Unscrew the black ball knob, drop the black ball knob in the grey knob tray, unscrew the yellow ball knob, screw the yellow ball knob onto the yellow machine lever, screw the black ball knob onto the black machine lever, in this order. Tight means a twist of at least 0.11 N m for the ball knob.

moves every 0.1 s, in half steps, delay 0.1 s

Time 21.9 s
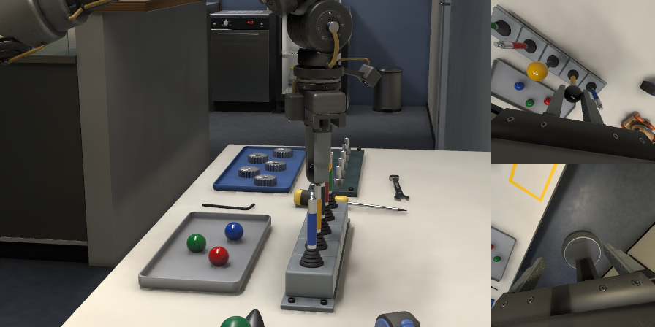C513 R401547488500600500418500442110e341466472 L526574537500600500521500402031e482493580

L500500500500524500515
L500500500500570500509
L500500500500606500500
L498500501500620500500
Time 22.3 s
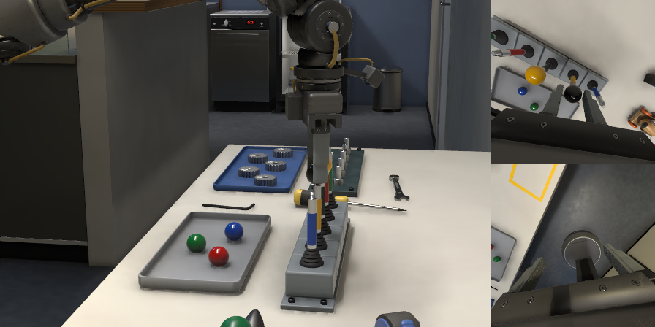C513 R401547488500600500418500442110e341466472 L526575538500600500502500400044e481492580

L498500501500622500500
L498500501500622500500
L500498500500622500500
L499498498500620500500
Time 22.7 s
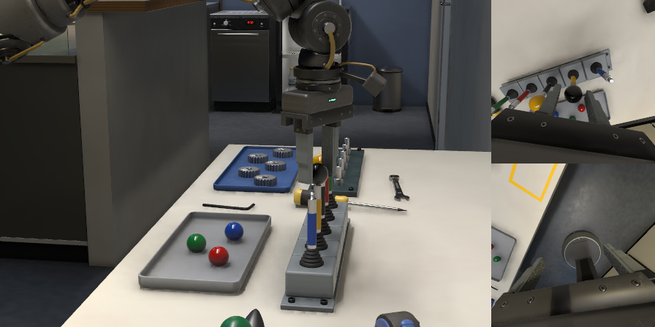C513 R401547488500600500418500442110e341466472 L526575538500600500427500432040e480488579

L500498500500620500500
L500500500500622500500
L500500500500622500500
L500500500500624500500
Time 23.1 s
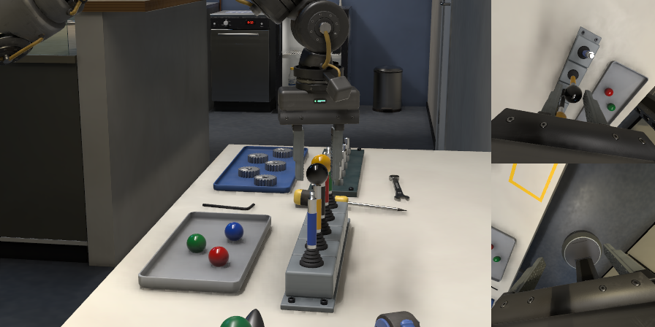C513 R401547488500600500418500442110e341466472 L526575537500600500400500507040e477484577

L500498500500622500500e493488496
L500498500500622500500e498496501
L498500501500622500500e501500504
L500500500500622500500e501500502
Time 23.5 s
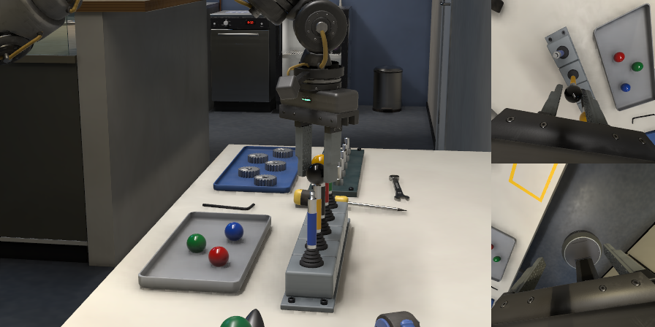C513 R401547488500600500418500442110e341466472 L526574537500600500439500580040e475481576

L500500500500622500500e499498502
L500500500500620500500e500500500
L498500501500622500500e501500502
L500498500500622500500e501500502
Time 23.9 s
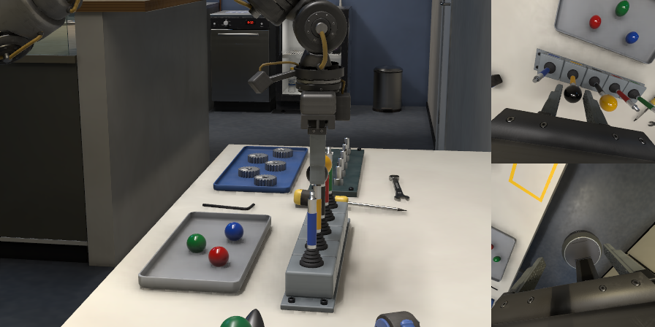C513 R401547488500600500418500442110e341466472 L526575538500600500518500598040e475481576

L500500500500622500500e500500500
L500500500500622500500e500500500
L498500501500622500500e500500500
L500498500500622500500e501500502
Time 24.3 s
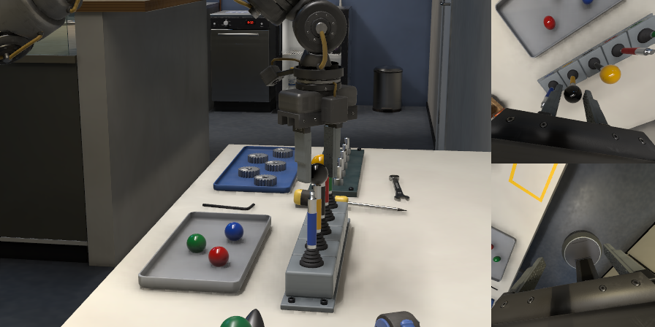C513 R401547488500600500418500442110e341466472 L526575538500600500585500552040e475481576

L500498500500622500500e500500500
L500500500500622500500e500500500
L500500500500624500500e500500500
L500500500500622500500e500500500
